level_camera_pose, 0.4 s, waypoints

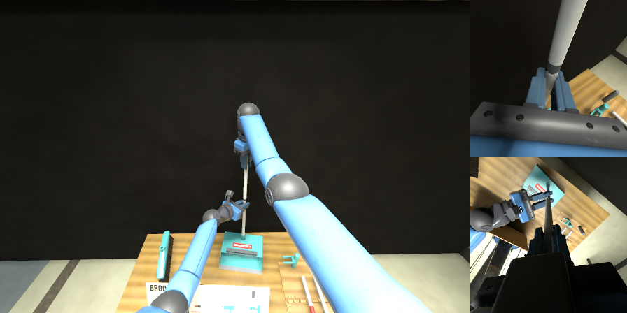R 46 460 611, 0 100 0, 71 0 70, 15. L 48 707 613, 63 38 68, 73 0 -68, 15. Base. Head 0 34. Camera 1075, 0 57 82, 100 0 0
R511615403500600500571500570015 L512677403563538568573500432015 B500500500 E500500

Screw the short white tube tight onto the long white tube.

R511615402499600499599501483000 L512677403563538568573500432000 E501500
